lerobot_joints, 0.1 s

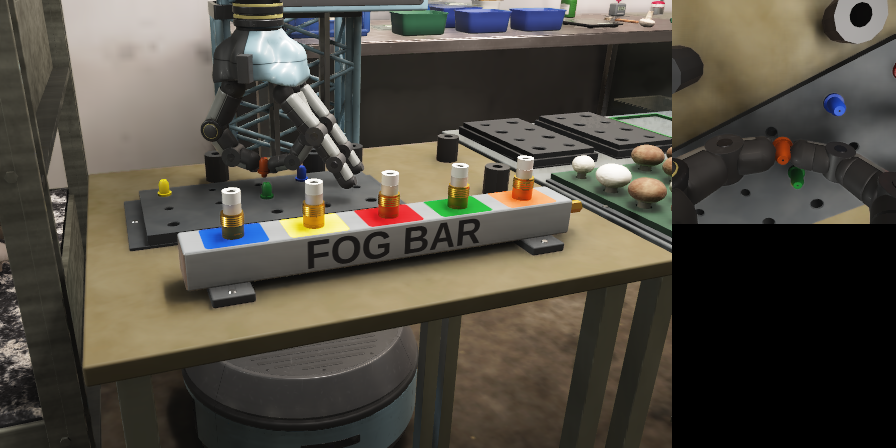R joints 31 42 16 117 -27 23 -56, 604 -173 40, 1 0 -100, 46 89 0, 9, tips 0 -18 158, 30 113 167, 0 14 160, -30 114 166. Torso joints 602. Camera 1384 -299 293, -89 25 -39, 27 96 0
{"j1.pos": 30.9, "j2.pos": 42.3, "j3.pos": 16.0, "j4.pos": 117.5, "j5.pos": -27.3, "j6.pos": 23.5, "j7.pos": -56.3, "grip.pos": 6, "thumb_x.pos": 0.0, "thumb_y.pos": -18.2, "thumb_z.pos": 157.9, "index_x.pos": 30.3, "index_y.pos": 112.6, "index_z.pos": 167.0, "middle_x.pos": 0.0, "middle_y.pos": 14.3, "middle_z.pos": 160.5, "ring_x.pos": -30.3, "ring_y.pos": 113.9, "ring_z.pos": 165.8, "t1.pos": 601.8}

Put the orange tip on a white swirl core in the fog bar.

{"j1.pos": 28.7, "j2.pos": 41.0, "j3.pos": 18.2, "j4.pos": 115.2, "j5.pos": -26.0, "j6.pos": 27.5, "j7.pos": -54.0, "grip.pos": 0, "thumb_x.pos": 0.0, "thumb_y.pos": -14.3, "thumb_z.pos": 156.2, "index_x.pos": 30.3, "index_y.pos": 109.6, "index_z.pos": 169.0, "middle_x.pos": 0.0, "middle_y.pos": 8.3, "middle_z.pos": 157.5, "ring_x.pos": -30.3, "ring_y.pos": 107.0, "ring_z.pos": 170.0, "t1.pos": 601.9}
